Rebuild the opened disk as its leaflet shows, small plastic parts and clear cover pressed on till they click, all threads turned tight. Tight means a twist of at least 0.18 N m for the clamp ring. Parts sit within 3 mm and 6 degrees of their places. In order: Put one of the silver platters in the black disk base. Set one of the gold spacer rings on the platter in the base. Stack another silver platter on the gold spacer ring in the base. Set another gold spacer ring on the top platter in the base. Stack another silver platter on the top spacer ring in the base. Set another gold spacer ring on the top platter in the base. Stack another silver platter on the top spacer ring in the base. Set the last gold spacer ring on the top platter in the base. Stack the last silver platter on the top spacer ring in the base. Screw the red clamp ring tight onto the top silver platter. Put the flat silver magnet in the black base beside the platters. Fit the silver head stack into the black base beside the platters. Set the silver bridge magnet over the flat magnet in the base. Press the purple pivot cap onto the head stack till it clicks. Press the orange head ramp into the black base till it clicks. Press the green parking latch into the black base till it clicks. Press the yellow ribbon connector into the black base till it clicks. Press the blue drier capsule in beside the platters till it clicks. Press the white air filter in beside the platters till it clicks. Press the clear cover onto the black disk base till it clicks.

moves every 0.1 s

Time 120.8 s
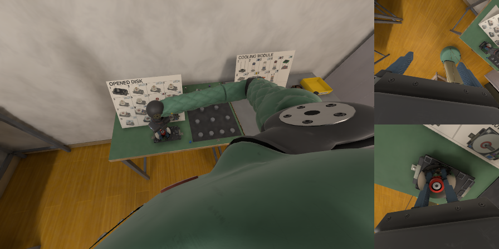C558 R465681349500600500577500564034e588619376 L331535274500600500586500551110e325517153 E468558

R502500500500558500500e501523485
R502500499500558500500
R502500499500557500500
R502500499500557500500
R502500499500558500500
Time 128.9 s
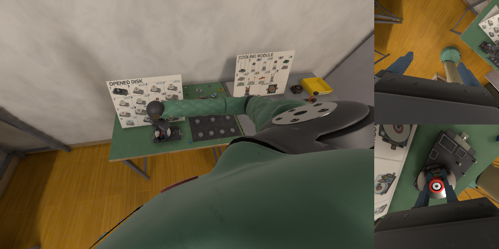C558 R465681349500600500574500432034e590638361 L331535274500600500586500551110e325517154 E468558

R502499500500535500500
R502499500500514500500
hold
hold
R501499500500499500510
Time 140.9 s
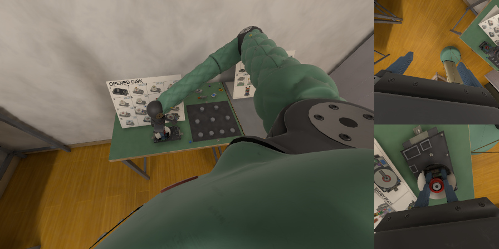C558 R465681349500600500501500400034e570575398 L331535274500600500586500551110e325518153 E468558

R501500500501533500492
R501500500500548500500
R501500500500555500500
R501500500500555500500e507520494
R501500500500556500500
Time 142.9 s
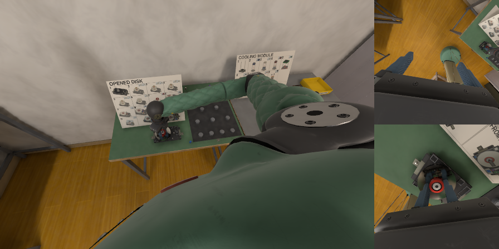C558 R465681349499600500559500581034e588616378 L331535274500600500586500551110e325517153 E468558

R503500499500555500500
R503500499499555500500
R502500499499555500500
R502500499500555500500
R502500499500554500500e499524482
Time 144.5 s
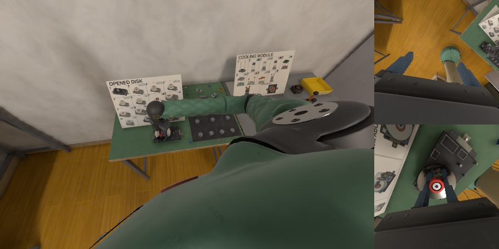C558 R465681349500600501582500443034e590635363 L331535274500600500586500551110e325517154 E468558

hold
hold
R502500499499502500510
hold
hold
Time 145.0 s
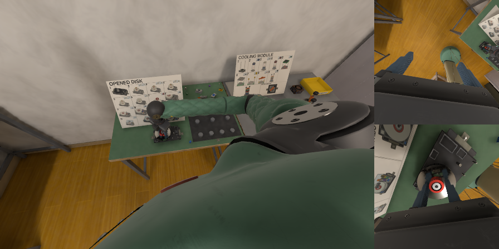C558 R465681349500600500581500441044e590635363 L331535274500600500586500551110e325517154 E468558

hold
R500498500
R500497500
R501495500
R503491501
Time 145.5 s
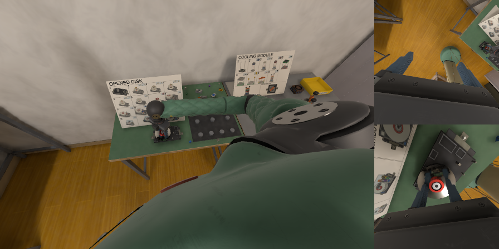C558 R465680349500600500580500441044e590635363 L330535274500600500586500551110e325517154 E468558

R507488503
R514485509
R523483515500499500500
R533483522500498500500e529475508
R539485526500497500500e536470506
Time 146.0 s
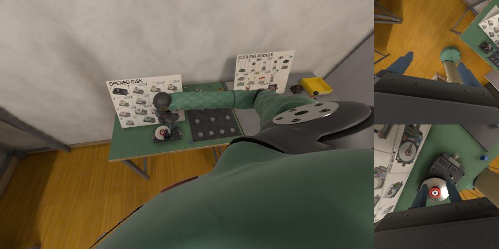C558 R476673357500600500581500442044e599628365 L331535274500600500586500551110e325517154 E468558

R543487529500496500500e540468503
R543489530500496500500e540468500
R544491532500496500500
R544492534500496500500
R542494535500495500500
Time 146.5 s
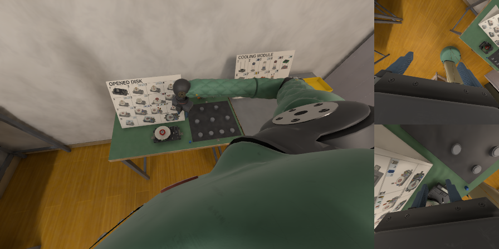C558 R497668373500600500586500448044e622610364 L330535274500600500586500551110e325518153 E468558

R540497536500495500500
R538499539501495500500
R534502541501495500500
R529503544500495500500
R524504547500495500500
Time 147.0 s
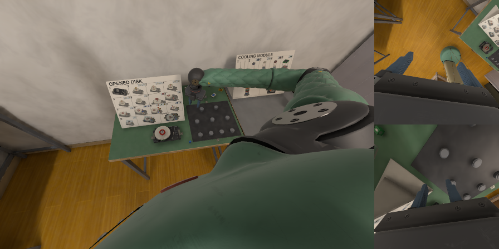C558 R515669395500600500590500457044e635596361 L330535274500600500586500551110e324518154 E468558

R520505550500495500500
R516505551500495500500e494497507
R512505550501495500500
R510505552501495500500
R509506551501496500500
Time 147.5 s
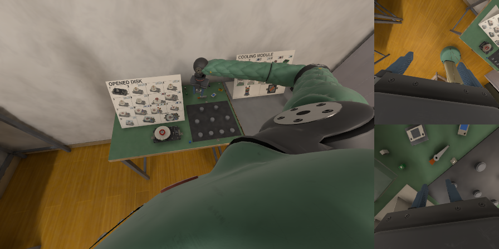C558 R522672422500600500594500465044e633594363 L330535274500600500586500551110e324518153 E468558

R508507551501496500500
R506510547501497500500
R505513542500497500500
R504515533
R504517525501498500500
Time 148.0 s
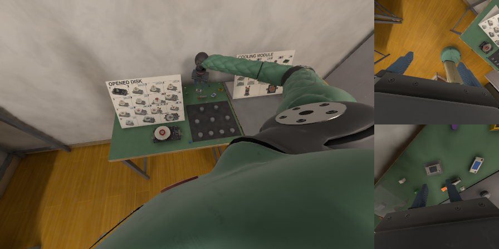C558 R525679444500600499595500470044e625599367 L330535274500600500586500551110e324518153 E468558

R503516515
R502514509
R501510504
R501506501
hold
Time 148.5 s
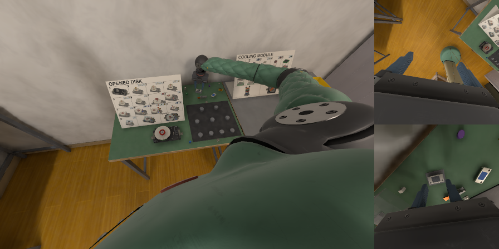C558 R526685448500600500596500471044e621602368 L330535274500600500586500551110e324518153 E468558

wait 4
R500499499
hold
hold
hold
R500502499500500500510
R500506499
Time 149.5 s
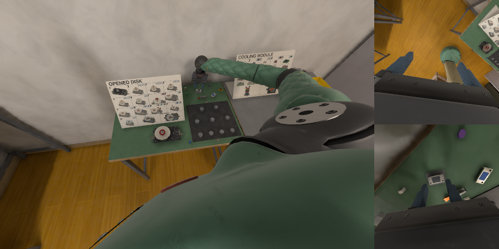C558 R526686448500600500596500471044e621603368 L330535274500600500586500551110e324518153 E468558

R501509499
R501510499
R500509499
R500507499
hold
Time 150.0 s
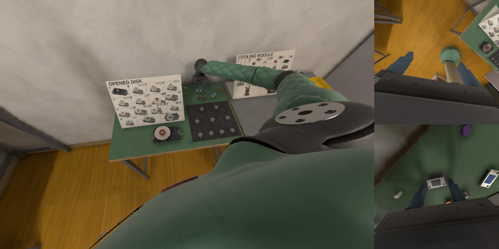C558 R526692447500600500596500471054e620605368 L330535274500600500586500551110e325518153 E468558

R501500499
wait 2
R501499500500500500460
R501499500500500500460
R501498499500500500460
R501498499500500500460
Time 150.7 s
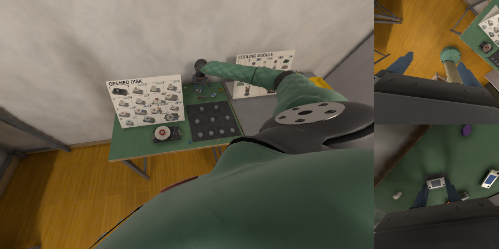C558 R526692447500600500596500471041e620605368 L330535274500600500586500551110e325518153 E468558

R501498499500500500490
R500499499500500500490
R500496500500500500490
R501492500
R501484497
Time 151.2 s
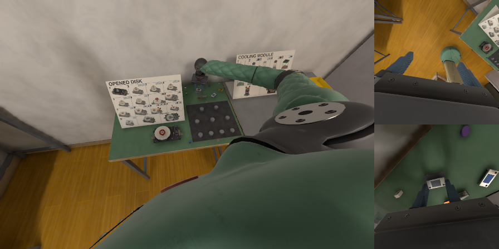C558 R526690447500600500596500471041e620604368 L330535274500600500586500551110e325518153 E468558

R499476492500499500500
R497469484500498500500
R497467474500497500500
R495471463500496500500
R493478454500496500500
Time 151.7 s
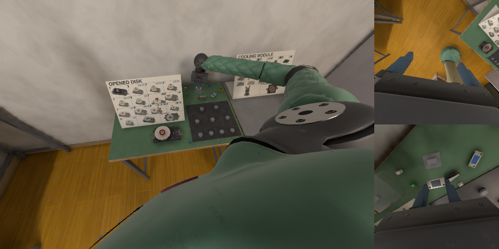C558 R523675435500600501597500476041e627598366 L330535274500600500586500551110e324518153 E468558

R492484449499495500500
R492489447499494501500
R491492447499494501500
R490494446500494500500e505497497
R488494446500494500500
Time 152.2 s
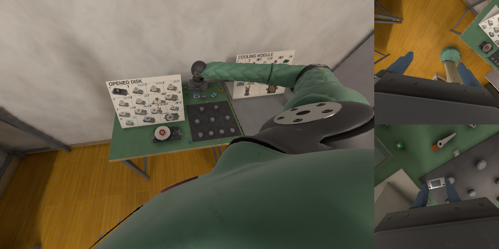C558 R518671408500600501599500486041e634594363 L330535274500600500586500551110e324518153 E468558

R487495446499493500500
R485496447499493500500
R482497448499493500500
R479499450500493500500
R476501453500494500500
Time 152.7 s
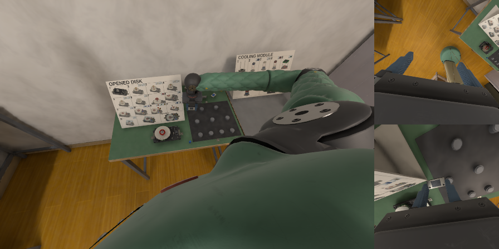C558 R508670381500600501600500498041e633598362 L330535274500600500586500551110e324518154 E468558

R474502454500494500500
R473503454499494500500
R473505453499494500500
R474505454500495500500e470527505
R476506455500495501500
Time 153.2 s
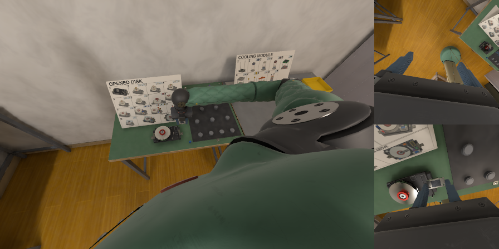C558 R493672357500600501600500508041e620612364 L330535274500600500586500551110e325518154 E468558

R478506459500496501500
R481509464500497500500
R484510470500497500500
R489511480
R493512487
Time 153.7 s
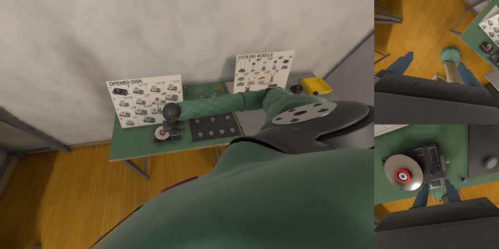C558 R484678342500600500599500513041e609624363 L330535274500600500586500551110e325517154 E468558

R498511493
R500508497
R501504499
hold
hold
hold
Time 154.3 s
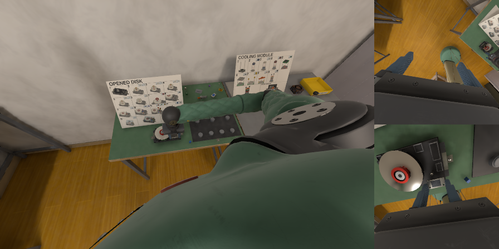C558 R483681341500600500599500513041e608626362 L330535274500600500586500551110e325517154 E468558

hold
R502499500
R502499501
hold
R502499500
hold
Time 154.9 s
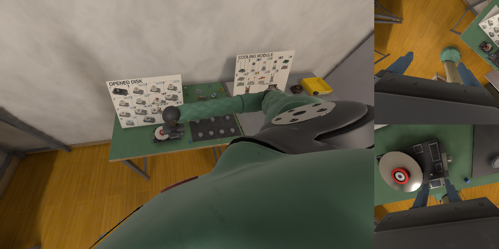C558 R484681341500600500599500513041e608626362 L330535274500600500586500551110e325517154 E468558

hold
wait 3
R501502500
R501504500
R501506499
R501507499
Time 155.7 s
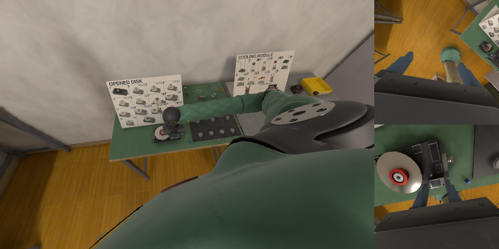C558 R484683341500600500599500513041e608626362 L330535274500600500586500551110e325517154 E468558

R501508500
R501507500
R502505500
R502503499
hold
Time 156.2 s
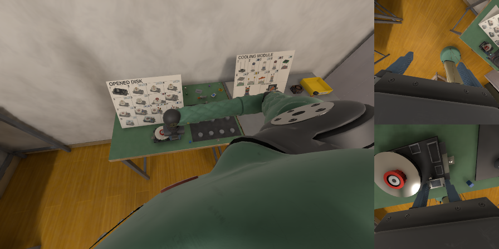C558 R484687341500600500599500513041e608627361 L330535274500600500586500551110e325517154 E468558

R501500500
hold
hold
R501499499501500500510
R501499499501500500506
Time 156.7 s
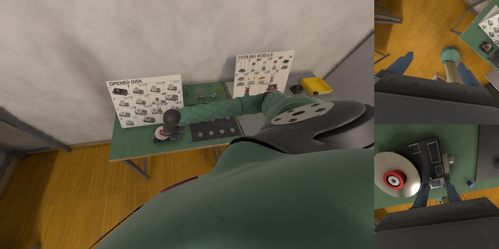C558 R484687341500600501599500513041e608627361 L330535274500600500586500551110e325517154 E468558

hold
hold
hold
R502498500
R502496500
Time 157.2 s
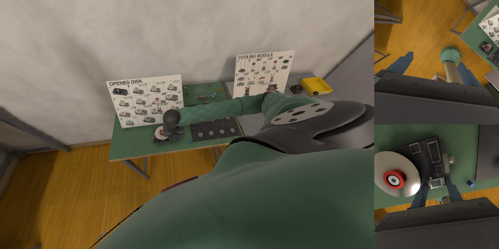C558 R484687341500600501599500513047e608628361 L330535274500600500586500551110e325517154 E468558

R501493500499500500500
R501489500
R501485500
R501482499e496494508
R501483499
